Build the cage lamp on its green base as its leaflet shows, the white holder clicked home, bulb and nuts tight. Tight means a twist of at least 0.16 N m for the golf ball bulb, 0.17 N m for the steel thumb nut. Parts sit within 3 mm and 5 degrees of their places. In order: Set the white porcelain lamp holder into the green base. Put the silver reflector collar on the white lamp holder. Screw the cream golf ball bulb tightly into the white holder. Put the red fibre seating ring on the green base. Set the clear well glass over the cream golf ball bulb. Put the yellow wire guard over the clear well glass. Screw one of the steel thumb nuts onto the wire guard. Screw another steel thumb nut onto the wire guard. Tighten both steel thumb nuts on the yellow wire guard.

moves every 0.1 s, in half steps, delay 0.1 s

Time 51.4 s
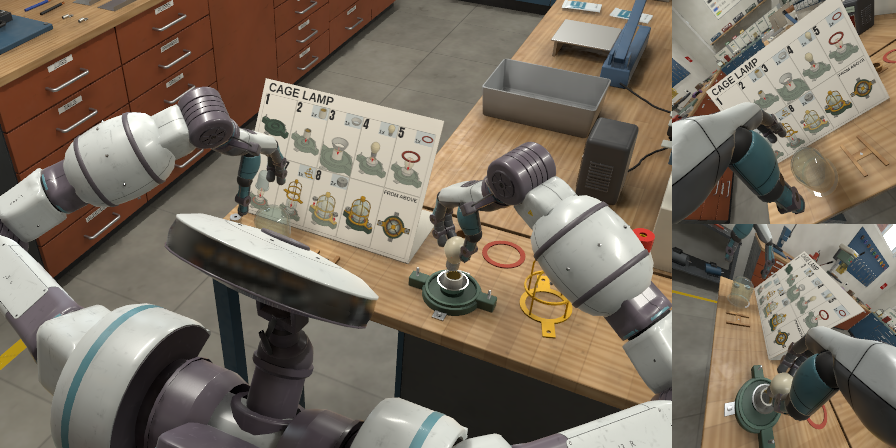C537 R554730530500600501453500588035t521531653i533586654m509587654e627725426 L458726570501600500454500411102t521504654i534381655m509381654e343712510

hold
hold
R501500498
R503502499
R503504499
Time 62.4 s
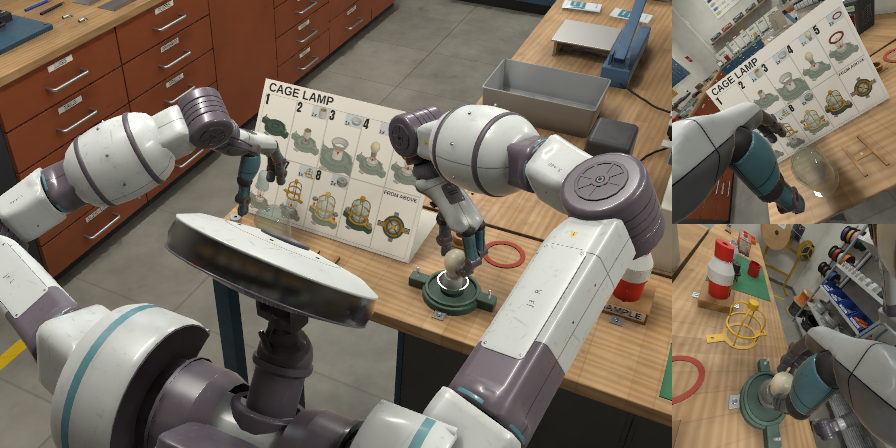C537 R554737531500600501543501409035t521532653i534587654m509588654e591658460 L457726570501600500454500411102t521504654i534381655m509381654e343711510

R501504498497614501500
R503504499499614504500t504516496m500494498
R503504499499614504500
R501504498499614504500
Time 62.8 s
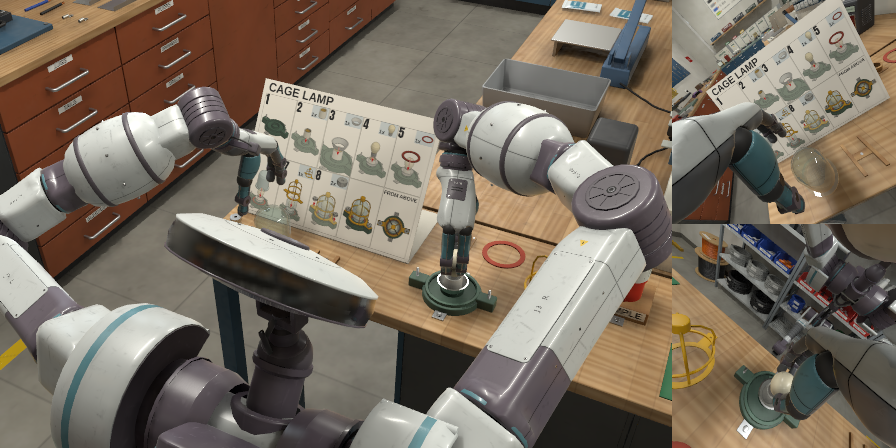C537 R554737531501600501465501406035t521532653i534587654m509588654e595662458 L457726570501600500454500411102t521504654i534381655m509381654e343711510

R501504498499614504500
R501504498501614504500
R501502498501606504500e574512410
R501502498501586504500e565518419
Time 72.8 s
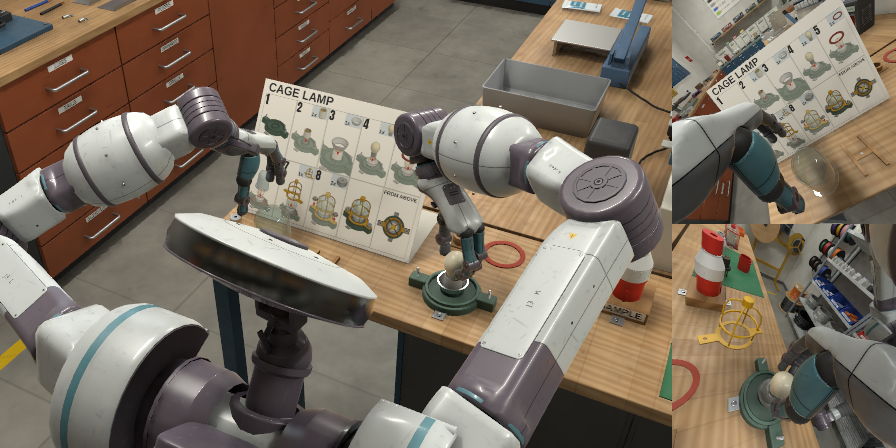C537 R553738531499600500553501415049t522524653i534592655m509593654e590658460 L457726570501600500454500411102t521504654i534381655m509381654e343711510

R501498498501386498500e526470456
R501498498503386499500e547486446
R499496497504386499500
R499498497504386501500
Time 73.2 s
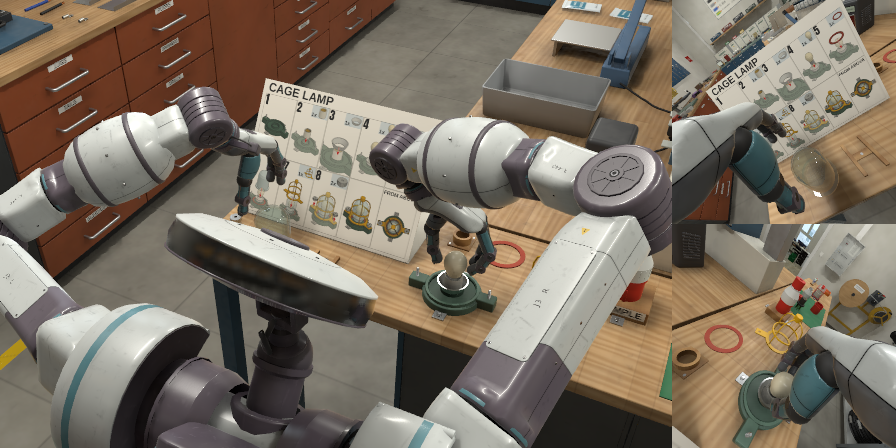C537 R554738531499600499598500478049t522524653i534592655m509593654e594651453 L457726570501600500454500411102t521504654i534381655m509381654e343711510

R499498497504386501500e591540418
R501498498504386501500
R503500497503388503500
R503498497503388503500
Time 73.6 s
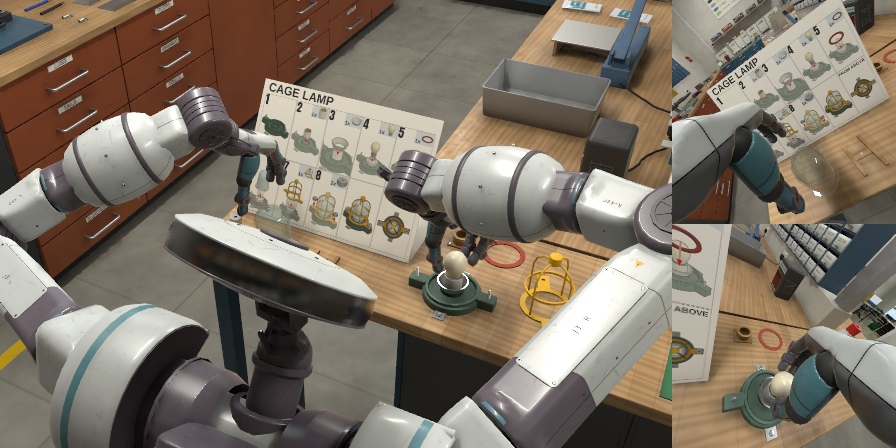C537 R553738530500600499584501554049t522524653i534592655m509593654e611657438 L457726570501600500454500411102t521504654i534381655m509381654e343711510

R501498496503394503500
R501498496503400503500t500499500i500499500e558548414
R503498499503408503500t500503500i500496500m500496500
R502498501503418503500t500504500i499495500m500495500
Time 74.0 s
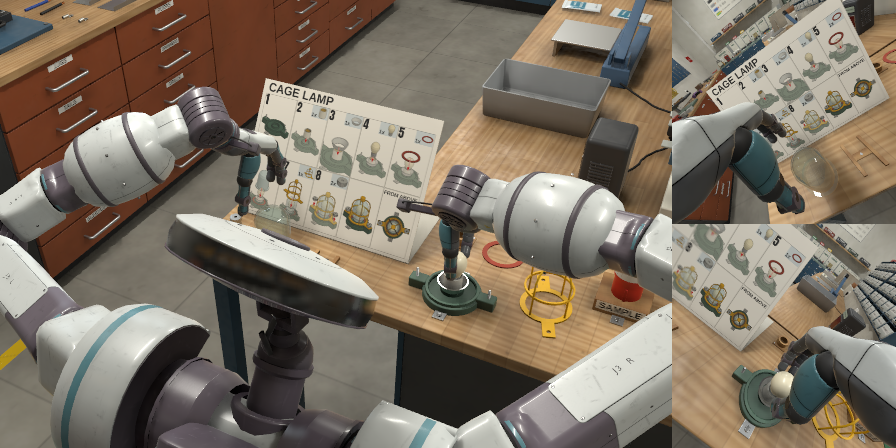C537 R554738530501600498525501597049t522523653i534592655m509593654e624666420 L458726570501600500454500411102t521504654i534381655m509381654e343711510

R502500501502424505500i499495500m500495500e525540464
R502498501502430505500t500503500i500499500m500501500
R502500501501438504500t500503501m500501500
R500498500501454503500i500501500
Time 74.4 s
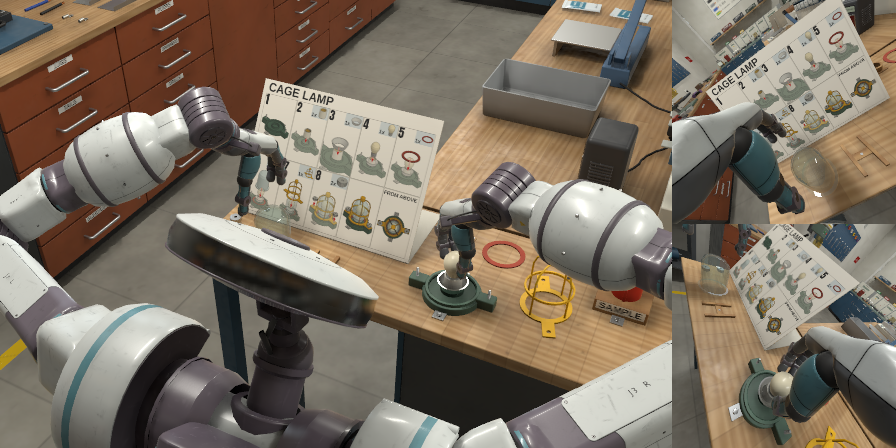C537 R554738530501600500471501596041t522527653i534588655m509589655e630674413 L458726570501600500454500411102t521504654i534381655m509381654e343711510

R500498500501476503500t499504500
Rt500503499i500497499m500498499
Rt500509498i499493499m500495499
R500500500499512502500t501515496i499490498m500492498e496486499
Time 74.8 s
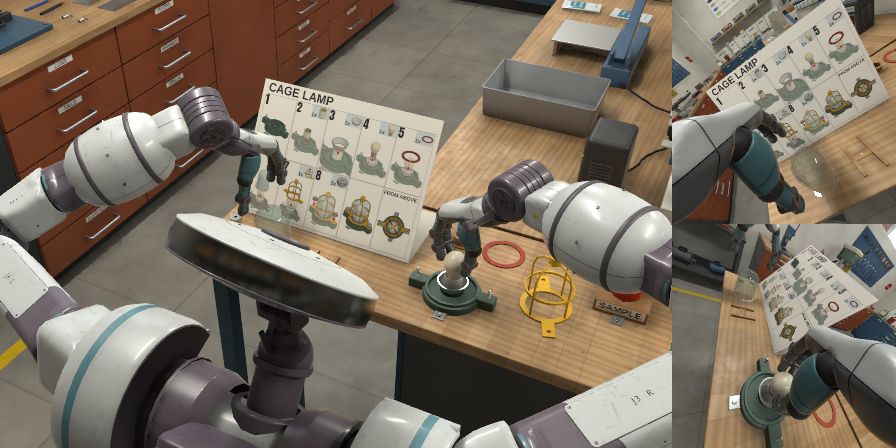C537 R554738530500600500452500588039t522530653i534589655m509590654e631678413 L458726570501600500454500411102t521504654i534381655m509381654e343711510

R500502500498532499500t501516496
R500502500498554499500t502517496i499491498m499492498e495482502
R498502499500568500500e497508514
R498502499500574500500e499532527
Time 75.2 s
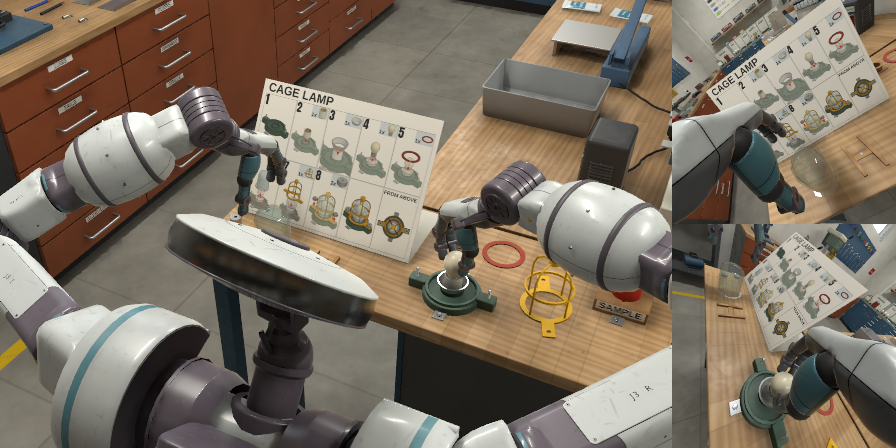C537 R554738530500600499470500595035t521532653i534587654m509587654e630675413 L457726570501600500454500411102t521504654i534381655m509381654e343711510

R500504500501578498500i499491498
R497504501499586497500
R497502501499594497500
R497504501499604497500
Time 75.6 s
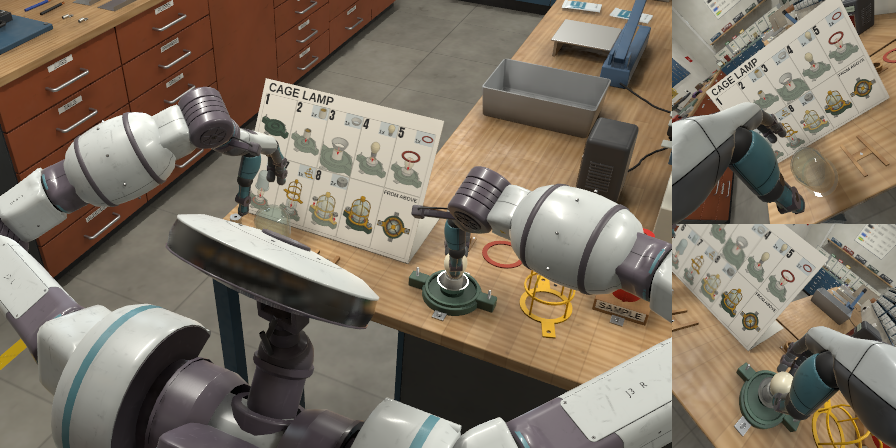C537 R554738530499600500524500597035t522532653i534587654m508587654e628677420 L458726570500600500454500411102t521504654i534381655m509381654e343712510

R499504502499610497500e437464601
R499506504497614497500
R497508503495614496500e420468605
R497510501495614496500e404432591
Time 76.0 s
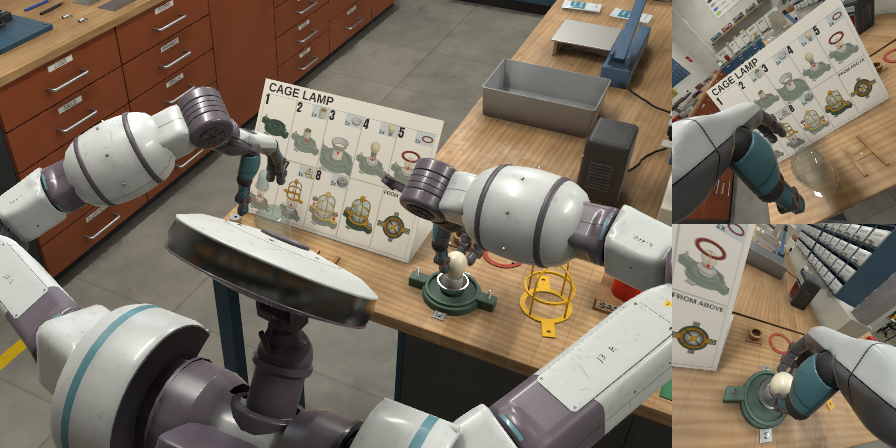C537 R554738530498600501584501554034t522532653i534586654m508587654e617671438 L457726570500600500454500411102t521504654i534381655m509381654e343711510

R499508502495614496500e401422577
R500508500495614496500e403428565
R502508501496614499500e418458558
R502508501496614499500e442490550
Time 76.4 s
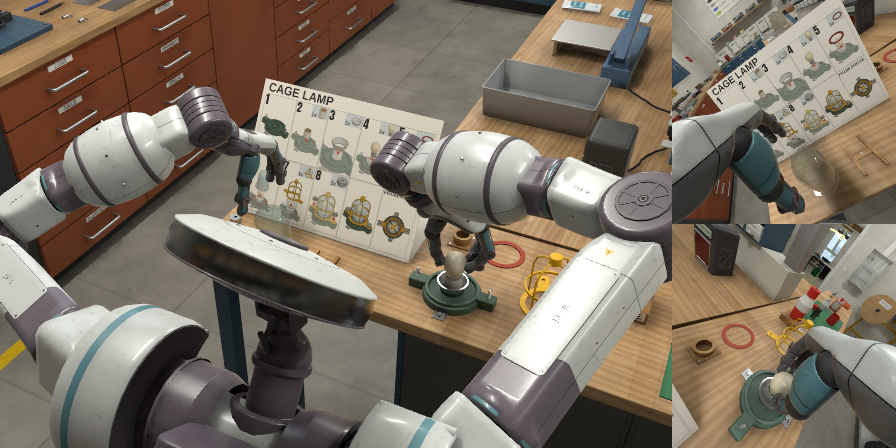C537 R553738530499600501598501478034t522532653i534586654m508586654e599658453 L457726570501600500454500411102t521504654i534381655m509381654e343711510

R502508501496614499500e466518541
R502508501496614501500e482528532
R502508501496614501500e495528520
R503508499497612501500e511526506
